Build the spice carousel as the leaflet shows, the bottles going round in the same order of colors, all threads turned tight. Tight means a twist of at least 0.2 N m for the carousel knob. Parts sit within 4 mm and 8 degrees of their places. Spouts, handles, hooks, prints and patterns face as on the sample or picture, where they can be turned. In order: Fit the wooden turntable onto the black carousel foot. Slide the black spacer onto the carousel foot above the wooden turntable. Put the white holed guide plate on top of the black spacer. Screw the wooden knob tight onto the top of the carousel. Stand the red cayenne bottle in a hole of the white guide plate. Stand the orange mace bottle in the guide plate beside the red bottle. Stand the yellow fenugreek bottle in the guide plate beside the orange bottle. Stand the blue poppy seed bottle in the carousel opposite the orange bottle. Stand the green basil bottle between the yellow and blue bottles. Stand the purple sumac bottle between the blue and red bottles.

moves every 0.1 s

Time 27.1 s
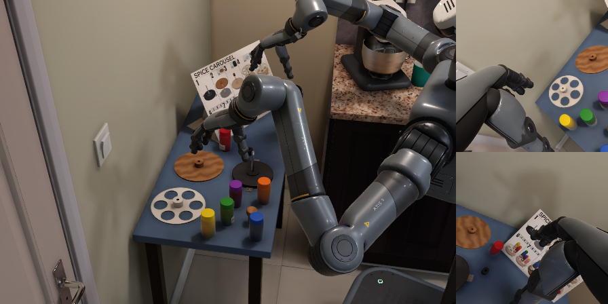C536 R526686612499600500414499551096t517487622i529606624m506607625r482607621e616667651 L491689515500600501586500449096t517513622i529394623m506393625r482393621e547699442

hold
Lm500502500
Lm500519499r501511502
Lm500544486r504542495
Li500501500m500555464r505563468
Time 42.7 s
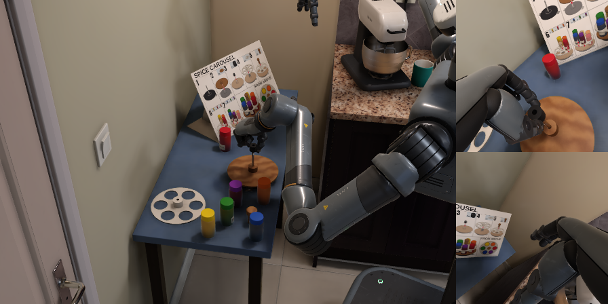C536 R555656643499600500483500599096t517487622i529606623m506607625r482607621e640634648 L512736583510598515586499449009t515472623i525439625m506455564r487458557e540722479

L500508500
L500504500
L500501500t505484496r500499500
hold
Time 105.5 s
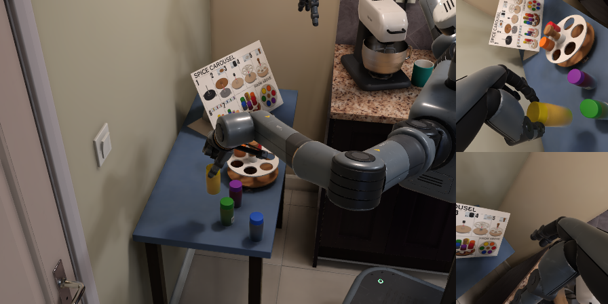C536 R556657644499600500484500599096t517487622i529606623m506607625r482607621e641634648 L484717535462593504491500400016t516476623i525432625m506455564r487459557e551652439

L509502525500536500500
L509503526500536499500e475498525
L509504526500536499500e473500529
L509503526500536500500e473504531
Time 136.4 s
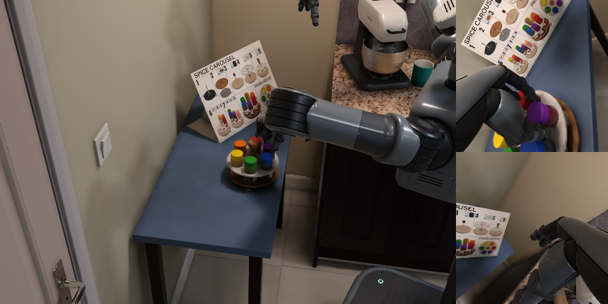C536 R556657644499600500484500599096t517487622i529606623m506607625r482607621e641635648 L525739588483598492545500411020t516479623i526429625m506455563r486457556e526648491

Lt501505500m500500506r500501505
L500500500t500503500i500497500r500503506
Lm500500506r500502506
L500497500m500500505r500501505e502495502
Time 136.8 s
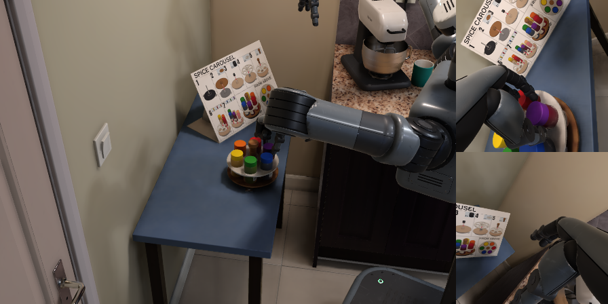C536 R556657644499600500484500599096t517487622i529606623m506607625r482607621e641635648 L525740588483598492545500411027t516484623i526424625m506456570r487460562e526648491

L503488501t500499500m500501505r500500504
L508476503
L514462506
L519454507e514470500
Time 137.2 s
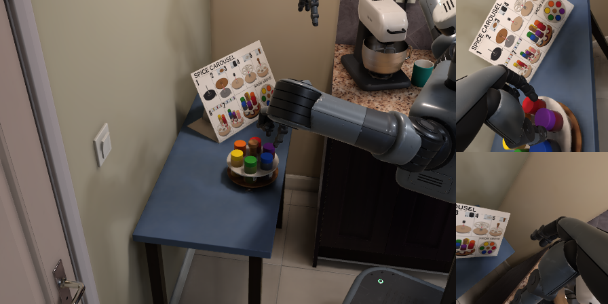C536 R556657644499600500484500599096t517487622i529606623m506607625r482607621e641635648 L528730589483598492545501411026t516483623i526424625m506457575r487460566e529642491

L519458506
L515467505
L507482503
L502494501
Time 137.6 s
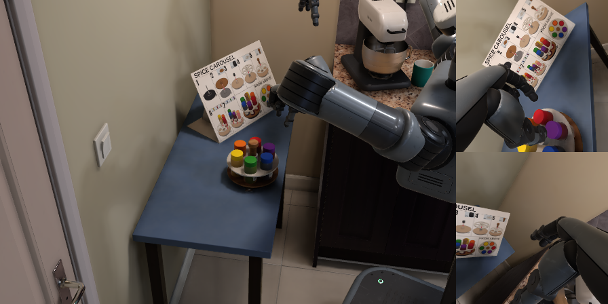C536 R556656644499600500484500599096t517487622i529606623m506607625r482607621e641635648 L534715591483598492545501411026t516483623i526424625m506457575r487460566e533633490

hold
hold
hold
hold
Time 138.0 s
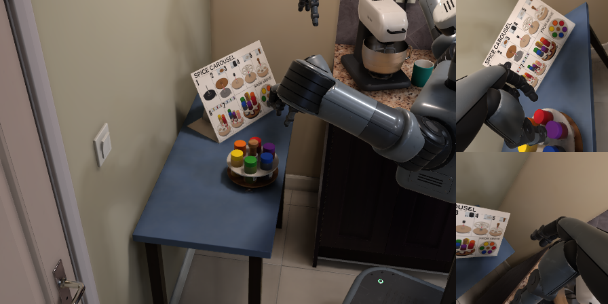C536 R556657644499600500484500599096t517487622i529606623m506607625r482607621e641635648 L534715591483598492545501411026t516483623i526424625m506457575r487460566e533633490

hold
hold
hold
hold
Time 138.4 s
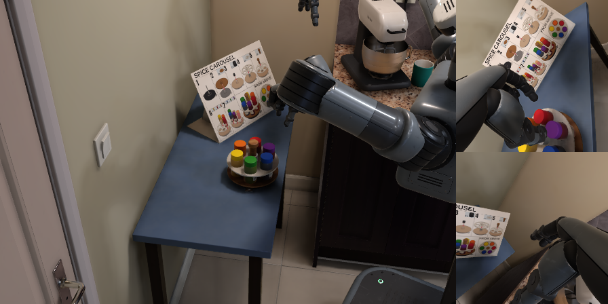C536 R556657644499600500484500599096t517487622i529606623m506607625r482607621e641635648 L534715591483598492545501411026t516483623i526424625m506457575r487460566e533633490

done
